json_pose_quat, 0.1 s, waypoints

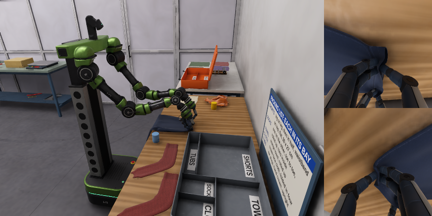R 738 -70 42, 17 11 -98, -90 43 -11, 0, tips 0 -8 145, 12 10 147, -12 6 146. L 739 49 41, 9 -21 -97, 99 -1 10, 0, tips 0 11 144, 12 -7 145, -12 -4 146. Base. Camera 868 -1442 849, -21 88 -42, 98 21 -5
{"right": {"position": [0.738, -0.070, 0.042], "rotation": [0.102, -0.532, 0.840, 0.002], "gripper": 0.000, "thumb": [0.000, -0.008, 0.145], "index": [0.012, 0.010, 0.147], "middle": [-0.012, 0.006, 0.146]}, "left": {"position": [0.739, 0.049, 0.041], "rotation": [0.109, 0.711, 0.694, -0.040], "gripper": 0.000, "thumb": [0.000, 0.011, 0.144], "index": [0.012, -0.007, 0.145], "middle": [-0.012, -0.004, 0.146]}, "base": [0.000, 0.000, 0.000]}

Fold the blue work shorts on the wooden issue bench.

{"right": {"rotation": [0.102, -0.533, 0.840, 0.001], "thumb": [0.000, 0.018, 0.130], "index": [0.012, -0.011, 0.137], "middle": [-0.012, -0.014, 0.136]}, "left": {"rotation": [0.109, 0.711, 0.694, -0.039], "thumb": [0.000, -0.010, 0.132], "index": [0.012, 0.009, 0.138], "middle": [-0.012, 0.014, 0.136]}, "base": [0.039, -0.001, -0.001]}
